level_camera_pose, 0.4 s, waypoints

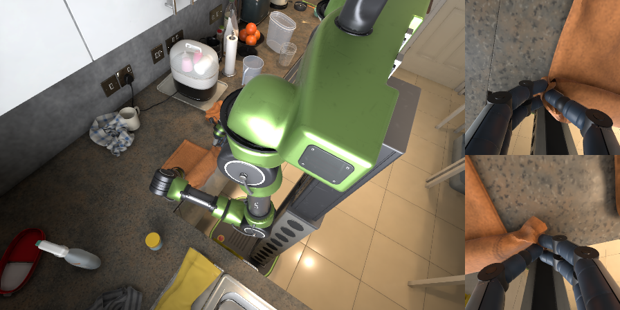R 19 959 677, -4 100 2, 66 1 75, 0, tips 0 -8 145, 12 3 146, -12 3 146. L -157 958 417, -4 100 2, 35 0 94, 0, tips 0 11 143, 12 -2 146, -12 -3 146. Base. Camera 1903, 7 84 54, 100 -9 0
R505740419496600502566501575000t500500500i500500500m500500500 L461740354496600502535500594000t500500500i500500500m500500500 B500500500

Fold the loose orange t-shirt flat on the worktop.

R504741420496600502566501575000t500528482i500478487m500478487 L460741354497600502536500593000t500476486i500520488m500521488
